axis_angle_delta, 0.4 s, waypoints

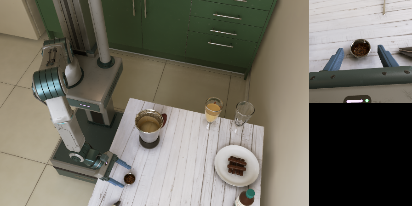R 419 399 41, 3 82 -58, 100 -4 0, 75. Camera 862 646 1259, -57 -15 -81, -26 97 0

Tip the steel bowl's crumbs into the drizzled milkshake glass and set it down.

position: 0.0 2.0 -2.0; rotation: -0.56 -0.74 0.37 0.1; gripper: 7.2
